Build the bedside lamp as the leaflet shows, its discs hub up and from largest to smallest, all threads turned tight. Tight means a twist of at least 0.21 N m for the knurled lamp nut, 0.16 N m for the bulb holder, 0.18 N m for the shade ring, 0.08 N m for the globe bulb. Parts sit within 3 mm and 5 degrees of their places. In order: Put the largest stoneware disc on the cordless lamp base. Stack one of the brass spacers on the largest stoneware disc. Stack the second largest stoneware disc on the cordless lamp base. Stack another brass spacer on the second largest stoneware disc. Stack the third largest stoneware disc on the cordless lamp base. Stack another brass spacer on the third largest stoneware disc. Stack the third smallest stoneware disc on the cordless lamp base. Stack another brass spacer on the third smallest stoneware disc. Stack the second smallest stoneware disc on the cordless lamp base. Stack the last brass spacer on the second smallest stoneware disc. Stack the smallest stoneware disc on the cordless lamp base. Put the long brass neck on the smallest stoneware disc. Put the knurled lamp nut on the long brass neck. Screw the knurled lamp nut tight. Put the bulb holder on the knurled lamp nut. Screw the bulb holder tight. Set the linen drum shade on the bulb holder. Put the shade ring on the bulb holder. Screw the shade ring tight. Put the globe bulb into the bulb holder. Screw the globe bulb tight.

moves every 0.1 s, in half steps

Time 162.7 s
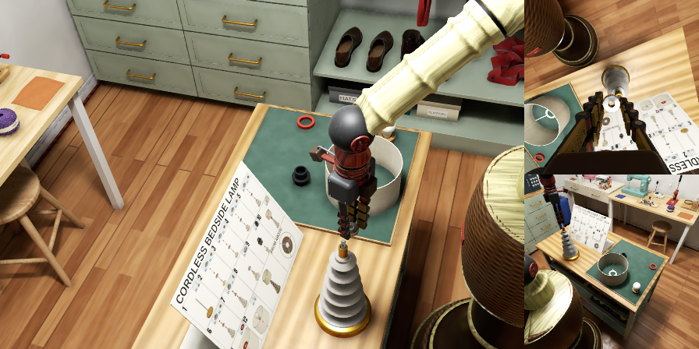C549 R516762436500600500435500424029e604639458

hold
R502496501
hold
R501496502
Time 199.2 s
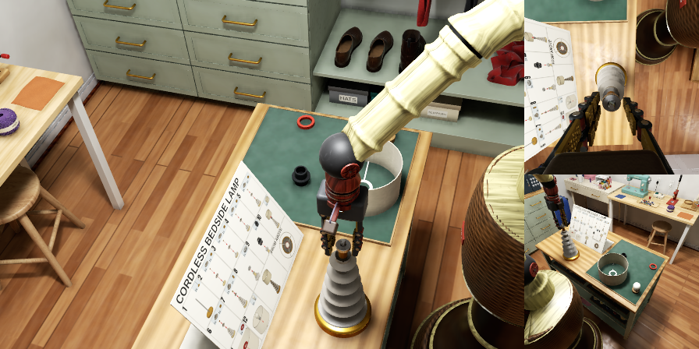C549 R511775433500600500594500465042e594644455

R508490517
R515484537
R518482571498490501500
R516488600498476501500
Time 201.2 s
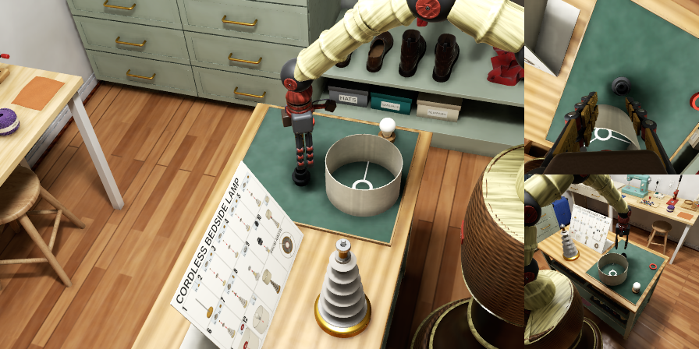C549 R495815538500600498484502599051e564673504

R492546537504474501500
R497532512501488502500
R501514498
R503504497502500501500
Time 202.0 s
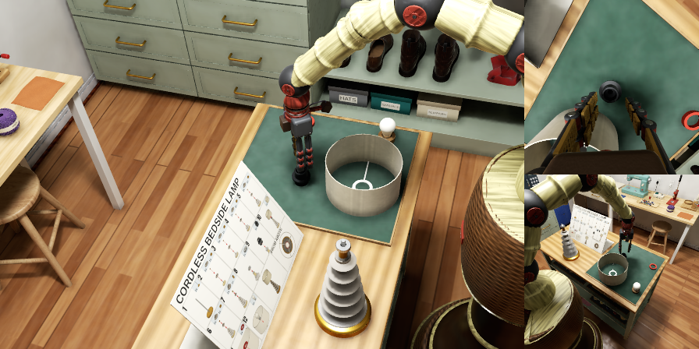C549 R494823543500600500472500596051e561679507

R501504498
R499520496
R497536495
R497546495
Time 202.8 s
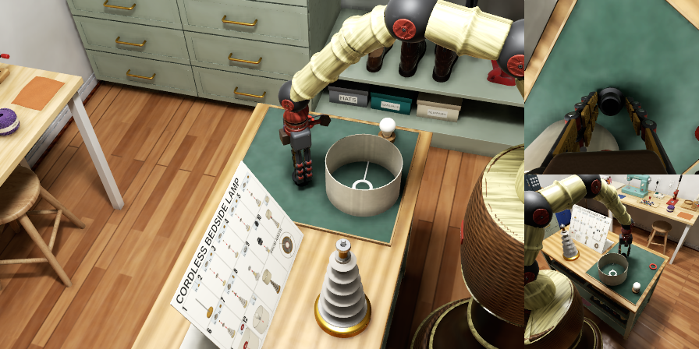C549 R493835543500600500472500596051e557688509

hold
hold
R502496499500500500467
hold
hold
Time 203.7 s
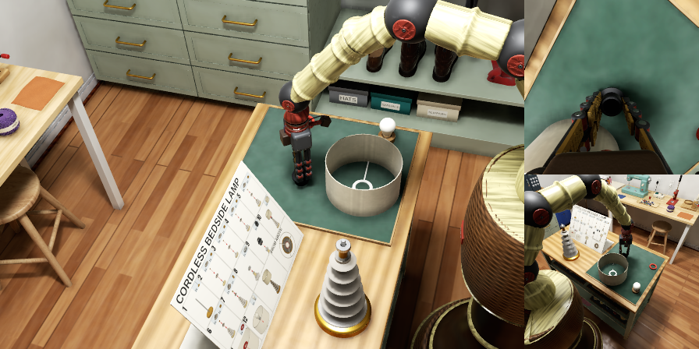C549 R494835543500600500472500596037e557688509

hold
hold
hold
hold
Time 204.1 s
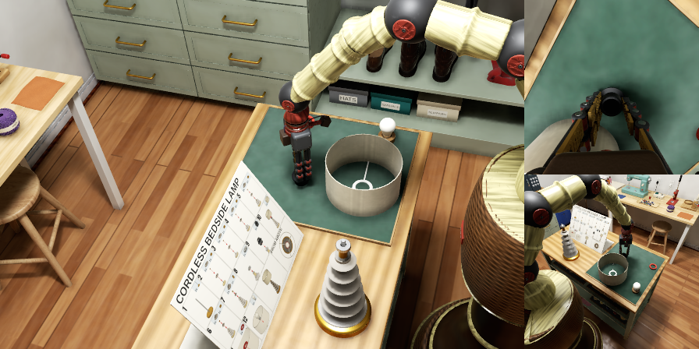C549 R494835543500600500472500596036e557688509

hold
hold
R501496498
R501496496
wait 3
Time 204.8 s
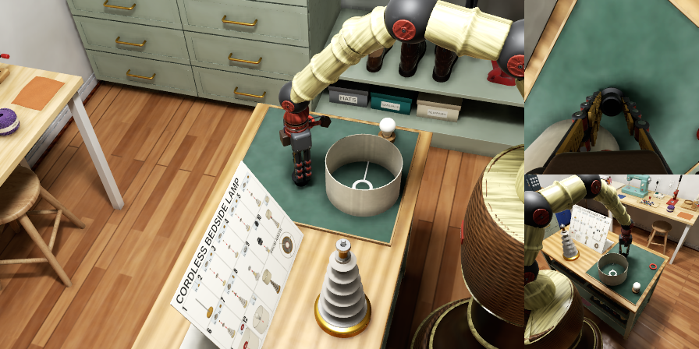C549 R494835542500600500472500596036e557688509

R501478498500498500500
R501456498500494500500
R501420496499488502500
R508396488500482500500
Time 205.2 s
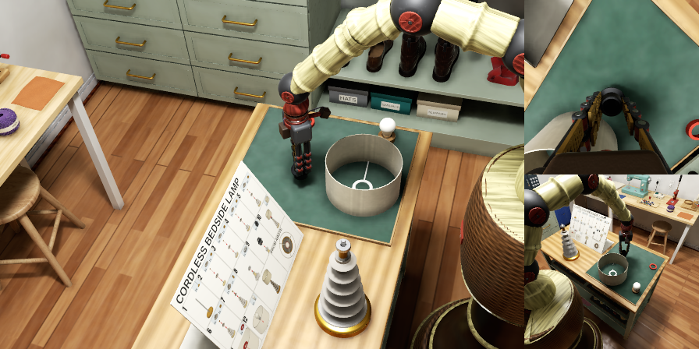C549 R493825542499600500467500594036e560682507

R510380470500468500500
R517384445500454500500
R521398417500440500500
R525414399501432498500
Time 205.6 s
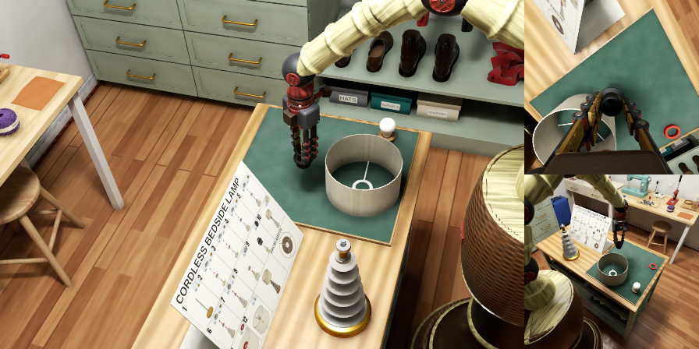C549 R496803529499600500436499577036e569666498

R529426388499426498500
R529430386499424498500
R529432386498422499500
R531432386498424499500
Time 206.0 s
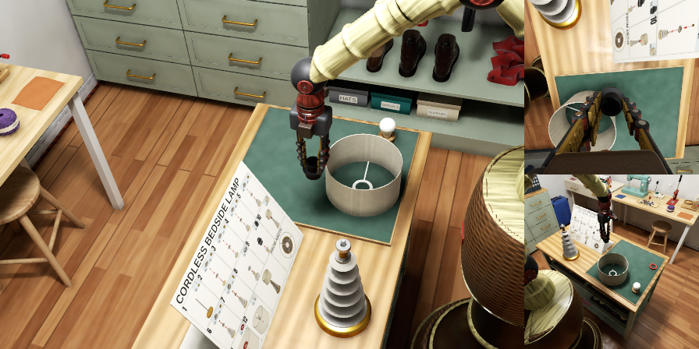C549 R501791509499600501408499540036e580654484

R531432386498424499500
R531430388498422499500
R531432388498422499500
R531430388497424497500
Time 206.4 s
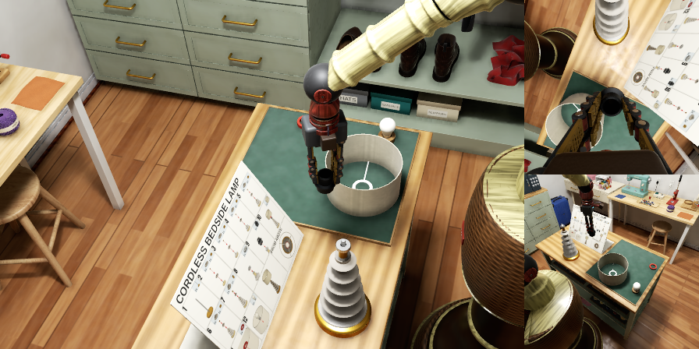C549 R507775483499600501402499480036e592645473

R531432388497424497500
R530432390498422499500
R530432390498422499500
R530430390498426499500
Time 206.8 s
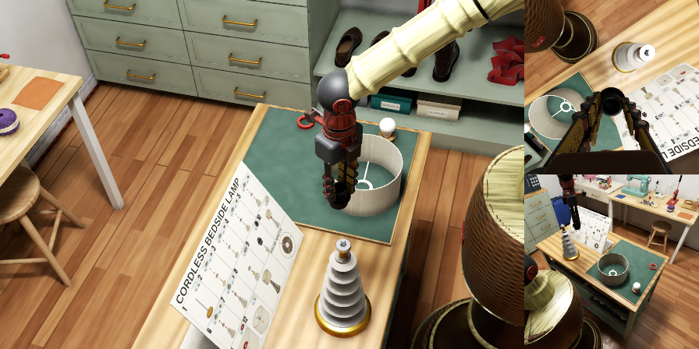C549 R513761459499600501427500432036e603640465

R527442402496438499500
R523458417496454499500
R516476442499474498500
R510490463498490499500
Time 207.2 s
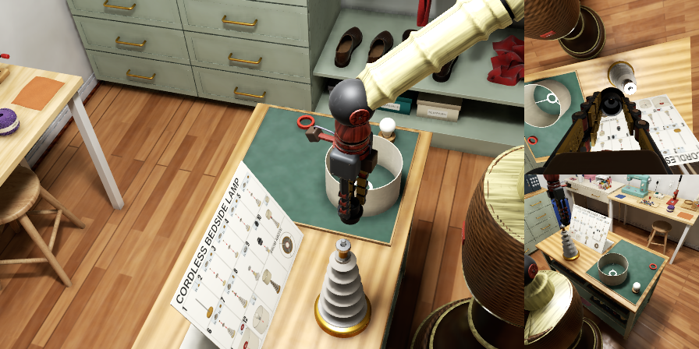C549 R516754444500600501449501414036e609637462

R507496483498498499500
hold
hold
hold
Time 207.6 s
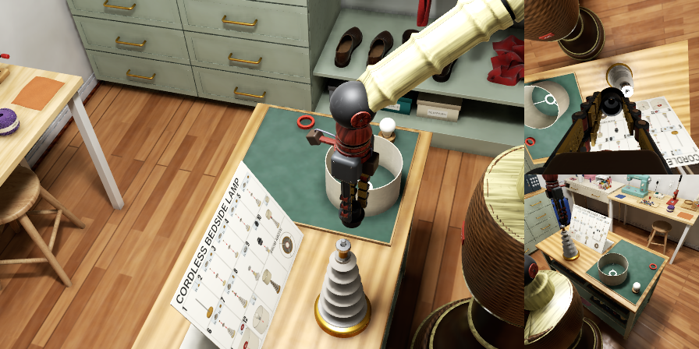C549 R517754442500600500449500414036e609637461

hold
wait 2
R503498503
hold
hold
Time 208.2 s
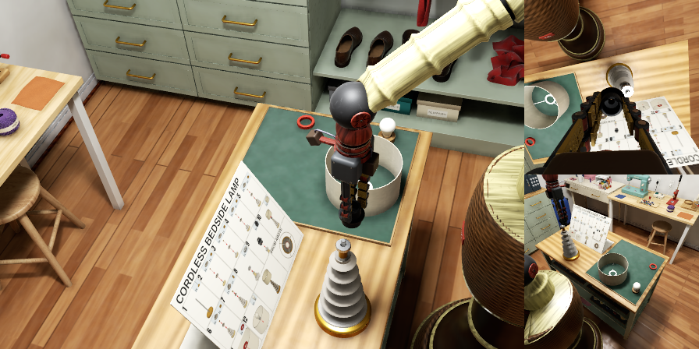C549 R517755443500600500449500414036e609637461

hold
R493496488
R483496471
R476502460
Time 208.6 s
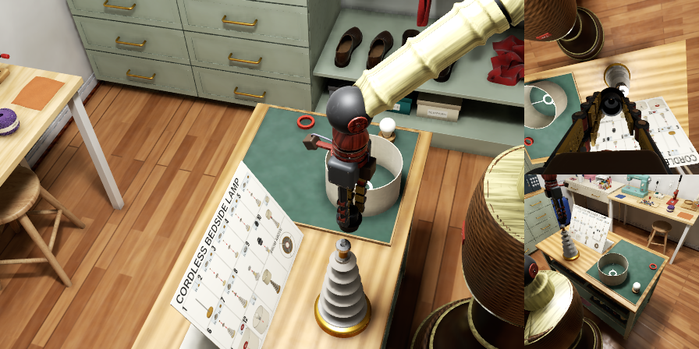C549 R514755439500600500449500414036e607638460

R475508462
R485518477
R497522495
R505524504
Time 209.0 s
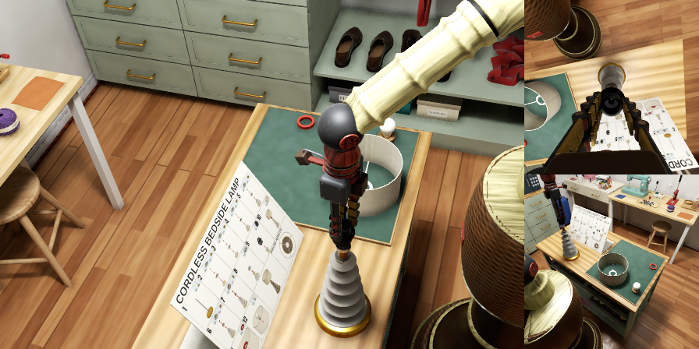C549 R511759434500600500449500414036e602640458

R505518504
R503510503
hold
hold
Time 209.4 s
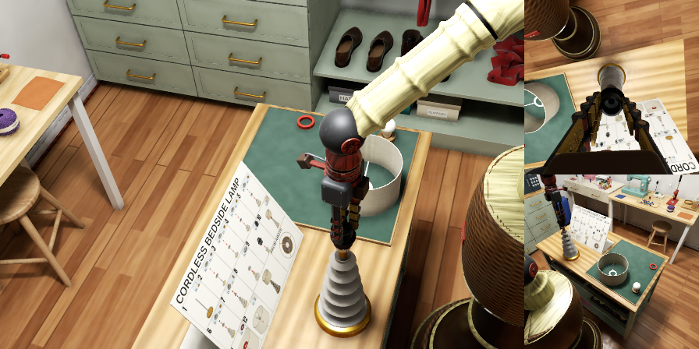C549 R511762434500600500449500414036e601640458

hold
hold
R501498504
R501500504
hold
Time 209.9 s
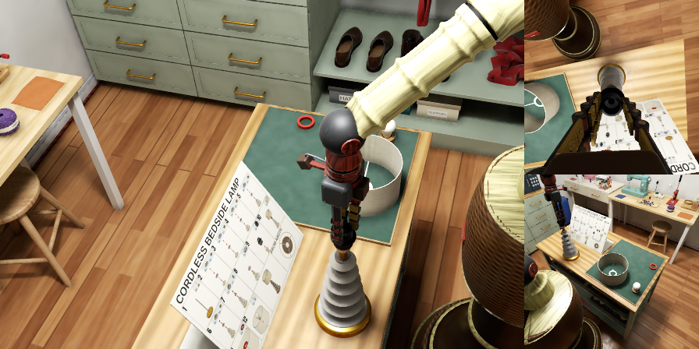C549 R511762434500600500449500414036e601640457

hold
R501500504500528500500
R501498504500560500500
R501498504500592500500
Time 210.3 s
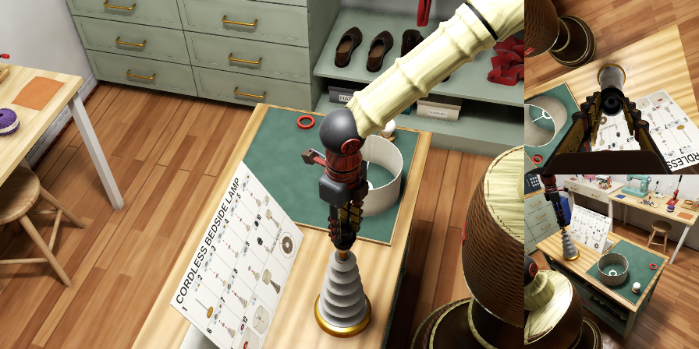C549 R511762434500600500427500431036e601641457

R501498504500612500500
R503496503500620500500
R503496503501622498500
R501496502501624498500
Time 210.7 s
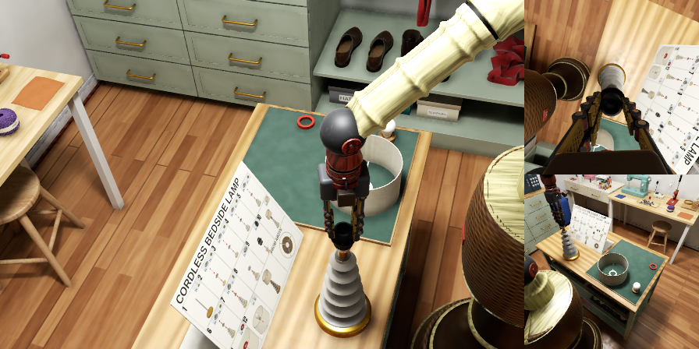C549 R511762434500600500400500498036e601640458

R501496502501624498500
R501496502501622498500
R501496502501622498500
R501496502501622498500
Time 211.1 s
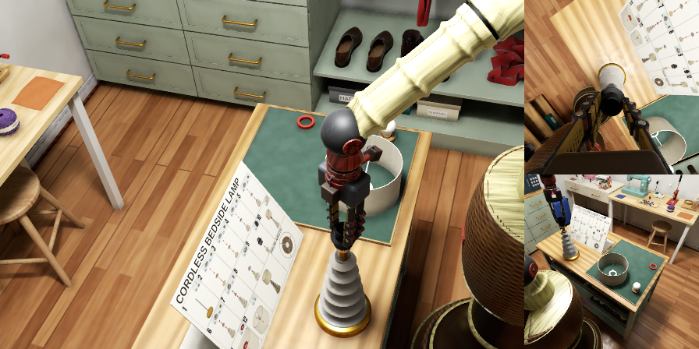C549 R511762434499600500443500582036e601640457

R501496502501622498500
R501496502499622498500
R501496502500624500500
R501496502500624500500
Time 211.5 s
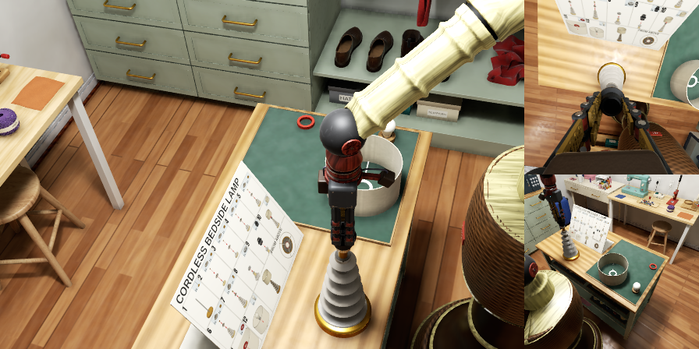C549 R511762434500600500515500599036e601640457

R501496502500622500500
R501496502500622500500
R501496502500622500500
R501496502500622500500
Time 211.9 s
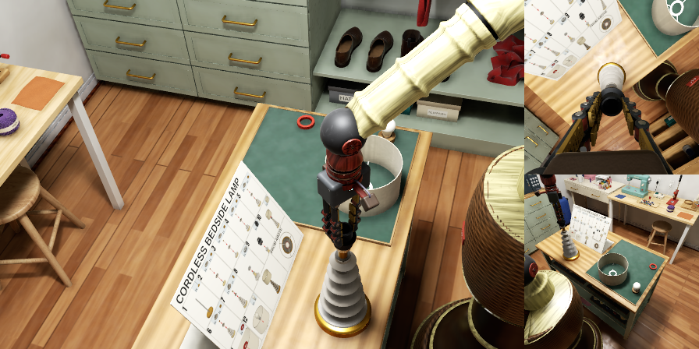C549 R512762434500600500591500542036e601640457

R501496502500622500500
R501496502501622498500
R501496504501622498500
R501496504501622498500
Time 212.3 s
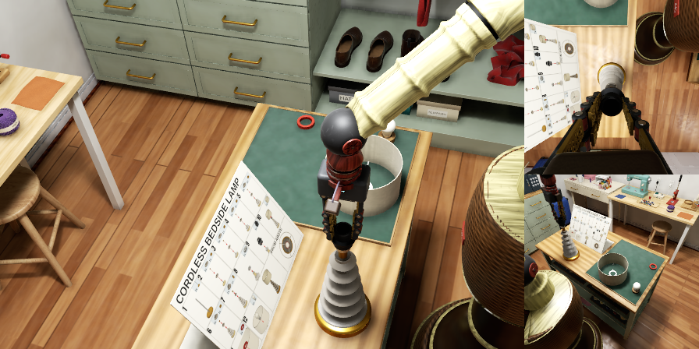C549 R511762434499600500591500458036e601640458

R501496502501620498511
R501496502501598498500
R501496502501572498500
R501496502501540498500
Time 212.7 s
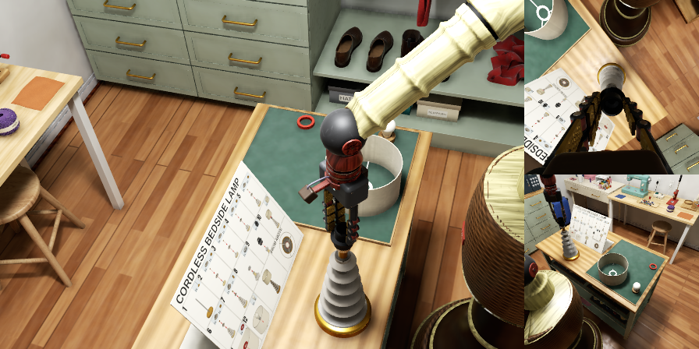C549 R511762434500600500548500412042e601640457

hold
hold
hold
hold
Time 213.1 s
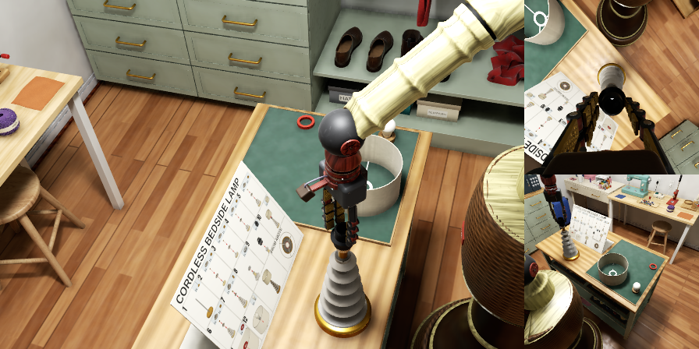C549 R511762434500600500546500411047e600640457

hold
R503496503
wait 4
R504498501499472502500
R504498501499442502500
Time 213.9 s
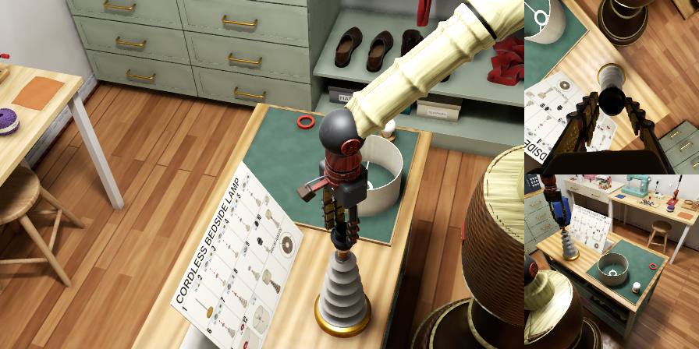C549 R511762434500600500552500414047e601640457

R504496501500414500500
R504496501500396500500
R502496501498386499500
R504496501498384499500
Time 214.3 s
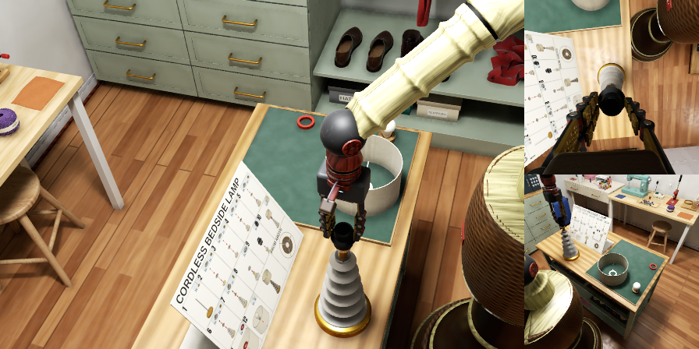C549 R511762434500600500595500468047e601640457

R503496503500384500500
R503498503499384502500
R502498501499386502500
R504496501500386500500
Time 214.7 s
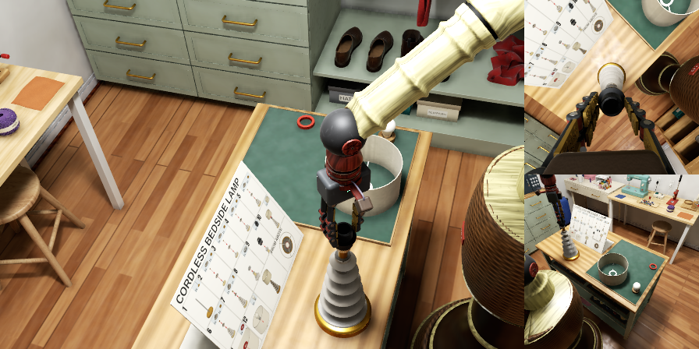C549 R511762434500600500588500548047e601640457

R503496503500384500500
R501496502498384499500
R501496502498384499500
R501496502499384502500
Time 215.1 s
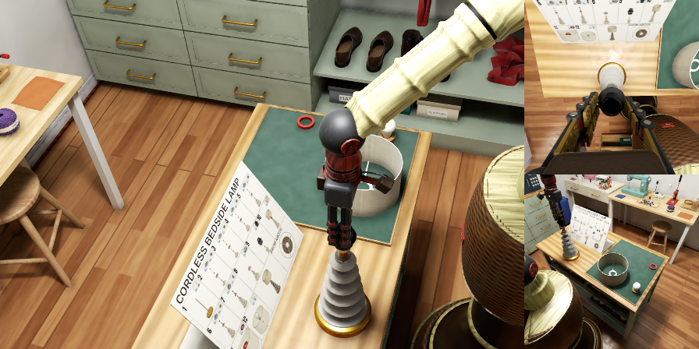C549 R511762434500600500524500597047e600640457

R504498501499384502500
R504496501499384502500
R504496501500384500500
R501496502500386500500
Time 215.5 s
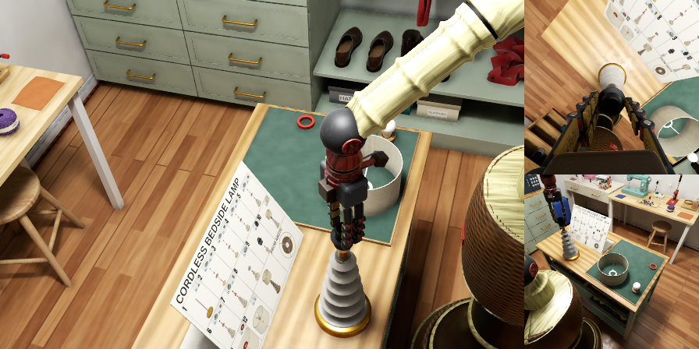C549 R511762434500600500445500583047e601640457

R501498502500386500500
R503498503499384502500
R504496501499384502500
R504496501499384502500
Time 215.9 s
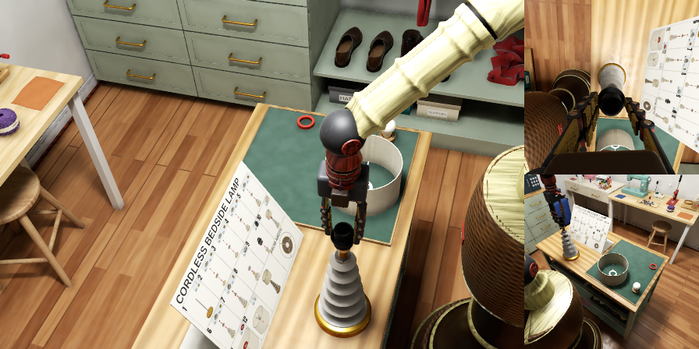C549 R511762434500600500401500516047e601640457

R504496501500384500500
R503498503500384500500
R502496501498384499500
R502496501498386499500
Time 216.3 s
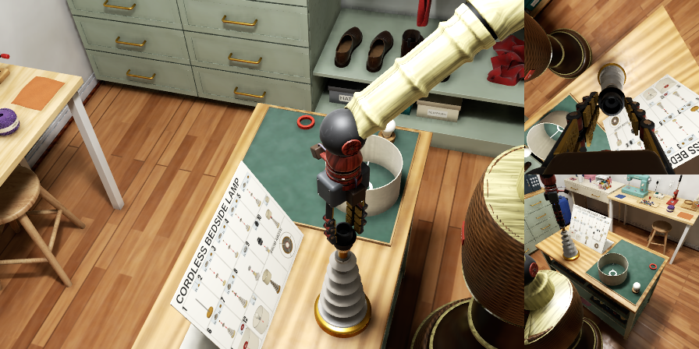C549 R511762434500600500421500438047e600640457

R503496503499386502500
R503496503499388502484
R504496501499406502500
R502496501500432500500
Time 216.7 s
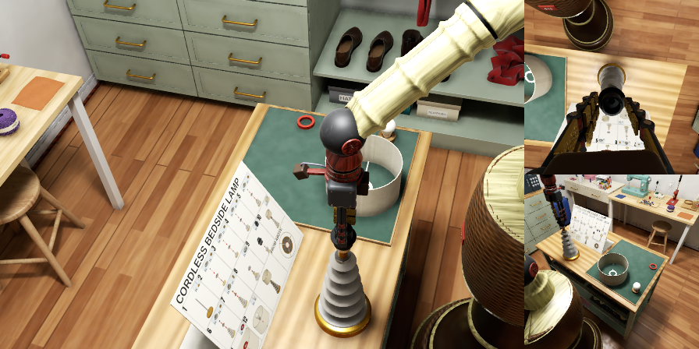C549 R511762434500600500486500401047e601640457

R504498501500464500500
R501498502500486500500
hold
R503496503
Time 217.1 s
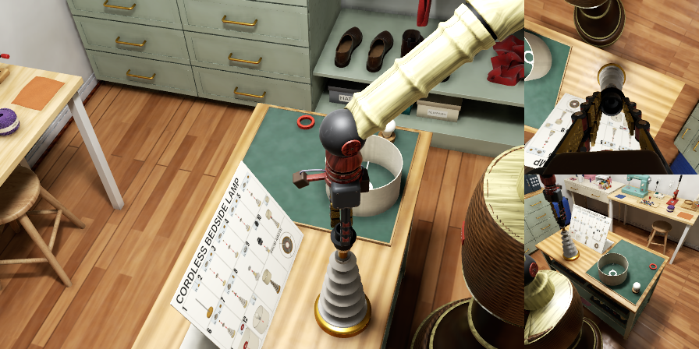C549 R511762434500600500503500400037e600640457

hold
R503496503500502500492
hold
hold
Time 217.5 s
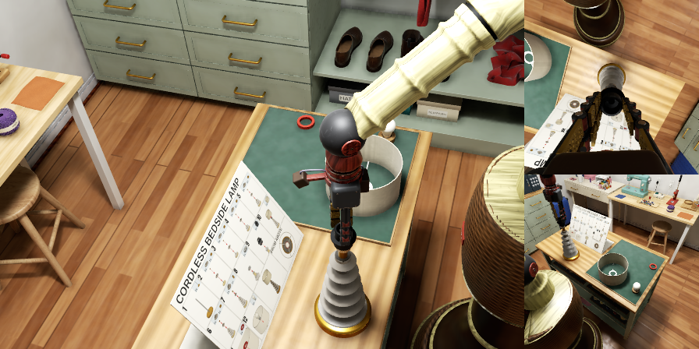C549 R511762434500600500502500400036e601640457

R503496503500530500500
R503496503500562500500
R503496503500592500504
R503496503500612500500
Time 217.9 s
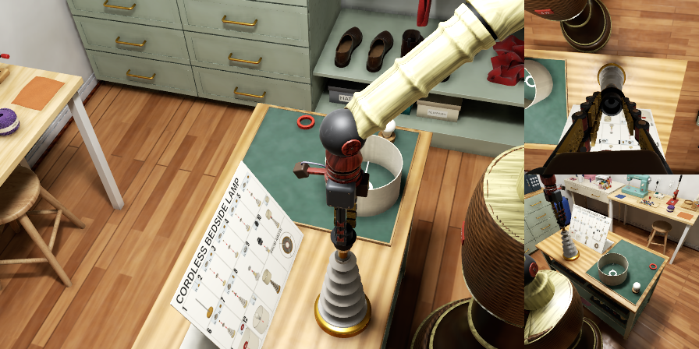C549 R511762434500600500465500406036e601640457

R503496503500622500500
R503496503500624500500
R504496501500624500500
R504496501501626498500
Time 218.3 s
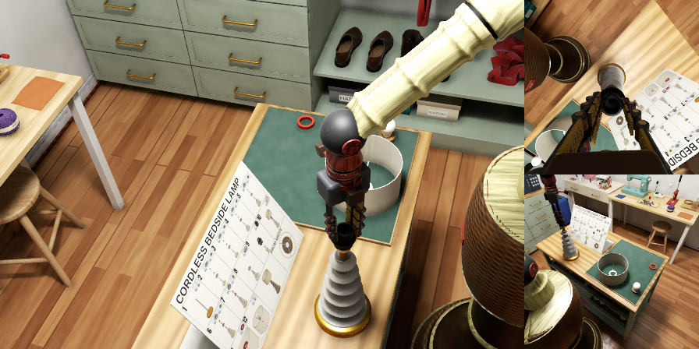C549 R511762434500600500406499467036e601640457

R504496501501626498500
R504496501501624498500
R502496501501624498500
R502496501501624498500
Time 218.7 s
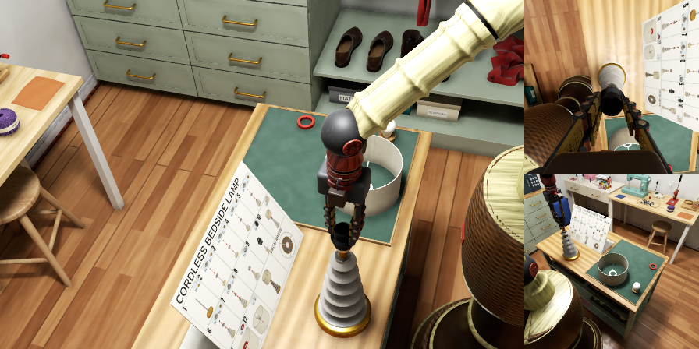C549 R511762434499600500410499543036e601640457

R502496501500626500500
R501496502498626499500
R501496502498624499500
R501496502500624500500
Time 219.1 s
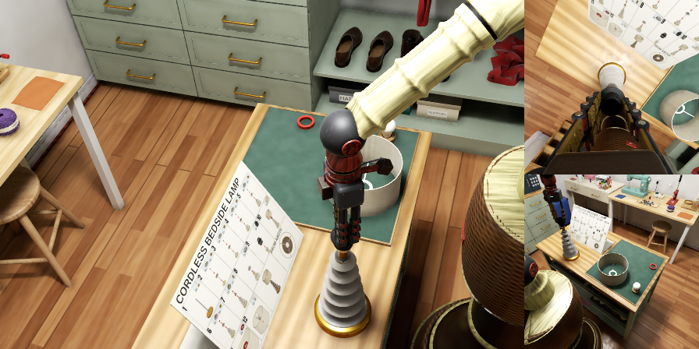C549 R512762434500600500477500597036e600640457

R501496502500624500500
R501496502500626500500
R501496502500626500500
R501496502500624500500
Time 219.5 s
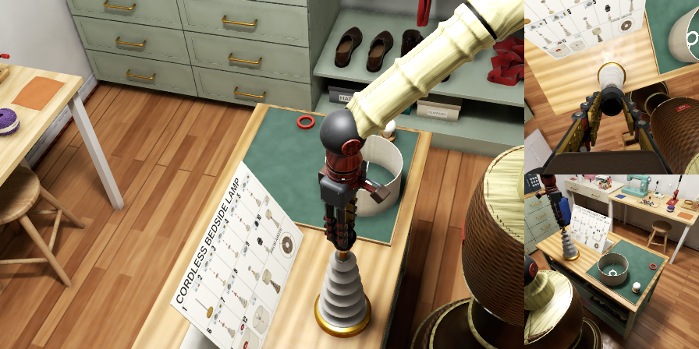C549 R512762434500600500570500572036e600640457

R501496502502624501500
R501496502502624499500
R501496502501624498500
R501496502501624498500
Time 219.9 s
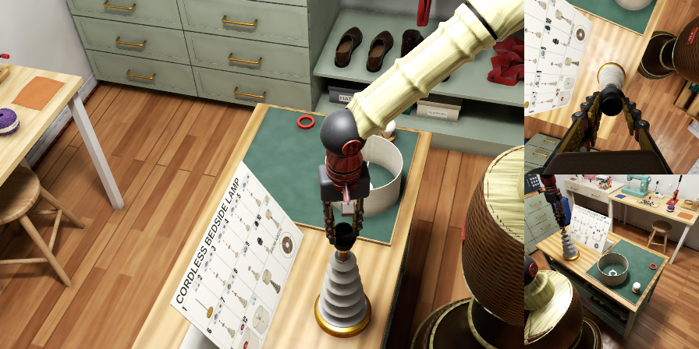C549 R511762434500600500600500491036e600640457

R501496502500626500500
R501496502501622498511
R501496502501600498500
R503496503500572500500
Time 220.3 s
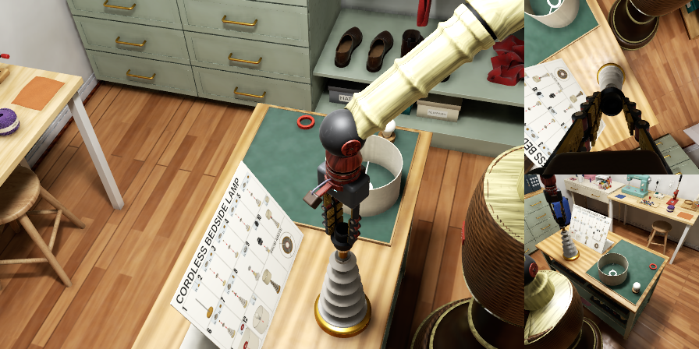C549 R511762434500600500561500421036e600640457

R503496503500540500500
R503496503
hold
Re501510498
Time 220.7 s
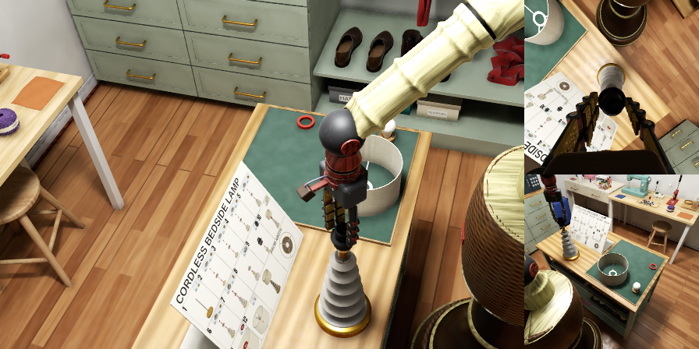C549 R511762434500600500546500411048e600640457

hold
hold
hold
hold
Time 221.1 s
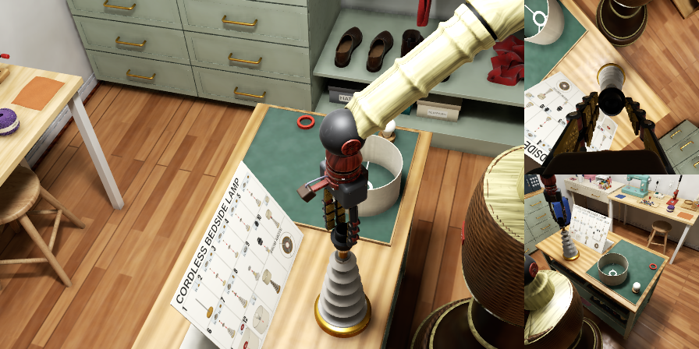C549 R511762434500600500546500411048e601640457

R502498501500470500500
R504496501499438502500
R504496501499408502500
R503496503500388500500
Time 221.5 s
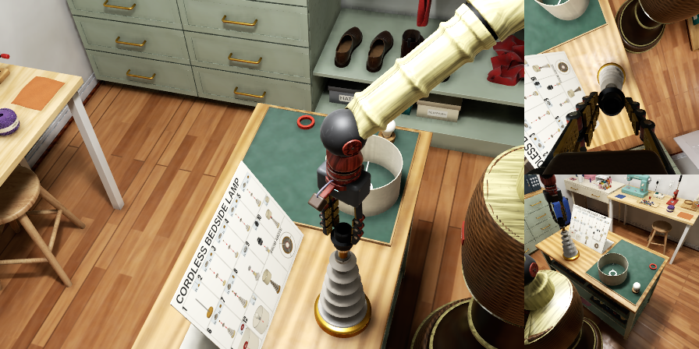C549 R512762434500600500582500443048e601640457

R503498503500378500500
R502498501498376499500
R504496501498376499500
R503496503499376502500
